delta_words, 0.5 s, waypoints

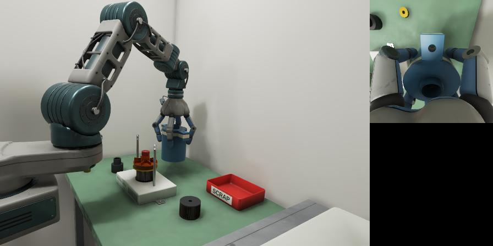R -31 242 924, 0 100 0, 98 0 -18, 90, tips 0 -54 157, 55 0 157, 0 56 157, -55 0 157. Base. Camera 375, 1 19 98, 100 -5 0

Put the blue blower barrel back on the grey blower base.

R left 62 up 124 near 115 tipaway 0 close 15t500512498i481500496m500478496r521500496 B500500500
